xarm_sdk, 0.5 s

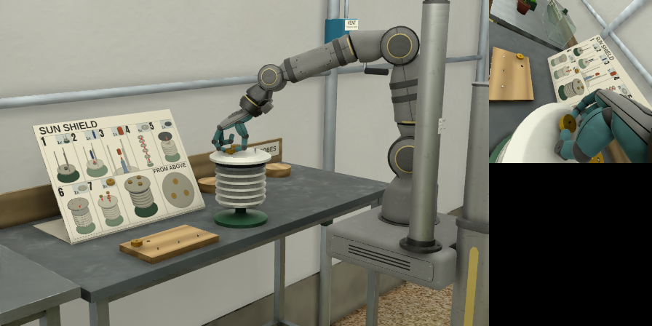R 430 251 1026, -1 0 -100, 77 64 -1, 10, tips 14 23 90, 14 55 92, 6 36 57. Base. Camera -687 1349 1355, 68 -70 -22, -72 -70 0
arm.set_servo_cartesian([429.9, 250.8, 1026.1, -179.6, -0.2, 129.7])
arm.set_gripper_position(108)
arm.move_thumb(14.1, 22.8, 90.1)
arm.move_index(14.4, 54.9, 91.7)
arm.move_middle(5.7, 36.2, 57.0)
base.move(0.0, 0.0, 0.0)

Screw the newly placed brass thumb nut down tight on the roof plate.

arm.set_servo_cartesian([427.3, 250.2, 1026.2, -179.7, 0.0, 75.8])
arm.set_gripper_position(0)
arm.move_thumb(14.2, 26.2, 88.1)
arm.move_index(15.7, 45.6, 88.1)
arm.move_middle(5.7, 36.3, 54.4)
base.move(0.0, -0.1, 0.0)
